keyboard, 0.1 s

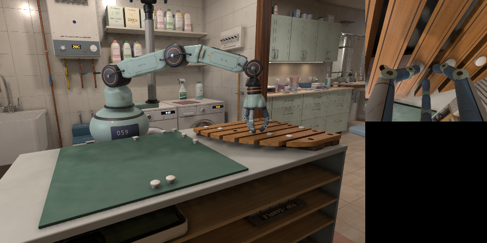R 306 233 870, 4 100 -8, 43 -9 -90, 32, tips 0 -23 144, 21 12 147, -21 13 147. Base. Camera 294, -1 21 98, 100 3 0

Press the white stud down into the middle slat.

> f2 z2
